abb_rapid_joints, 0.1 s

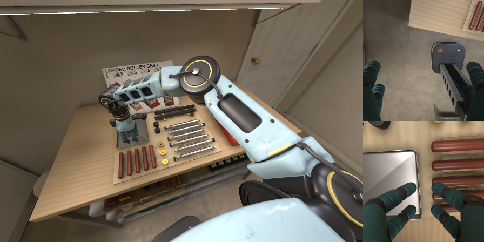R joints 108 0 -125 63 -56 69 64, 536 3 95, -1 0 -100, -97 22 1, 19, tips 19 -17 131, 19 19 132, -19 19 132, -19 -19 132. L joints 6 126 23 105 134 -104 117, 350 341 387, 0 0 -100, 0 -100 0, 112, tips 19 66 131, 19 -66 131, -19 -66 131, -19 66 131. Torso joints 716. Base. Head -28 46. Camera 125 -36 557, 61 -33 -72, -48 -88 0
T_ROB_R: MoveAbsJ [107.7,-0.5,-125.5,63.2,-55.7,69.0,64.2], vmax, fine, tool0;
T_ROB_R: g_MoveTo 19.1;
T_ROB_R: Set_thumb [18.6,-16.7,131.4];
T_ROB_R: Set_index [18.6,18.5,131.6];
T_ROB_R: Set_middle [-18.6,18.5,131.6];
T_ROB_R: Set_ring [-18.6,-18.5,131.6];
T_ROB_L: MoveAbsJ [6.4,126.3,22.6,105.4,134.1,-103.8,116.5], vmax, fine, tool0;
T_ROB_L: g_MoveTo 111.7;
T_ROB_L: Set_thumb [18.6,66.1,131.1];
T_ROB_L: Set_index [18.6,-66.1,131.0];
T_ROB_L: Set_middle [-18.6,-66.1,131.0];
T_ROB_L: Set_ring [-18.6,66.1,131.0];
Set_torso [715.9];
Set_base [0.0,0.0,0.0];
Set_head [-28.4,45.8];

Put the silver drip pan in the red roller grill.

T_ROB_R: MoveAbsJ [106.9,-0.5,-125.6,63.2,-56.5,68.0,62.5], vmax, fine, tool0;
T_ROB_R: g_MoveTo 15.8;
T_ROB_R: Set_thumb [18.6,-13.7,130.4];
T_ROB_R: Set_index [18.6,14.4,130.1];
T_ROB_R: Set_middle [-18.6,14.4,130.1];
T_ROB_R: Set_ring [-18.6,-14.4,130.1];
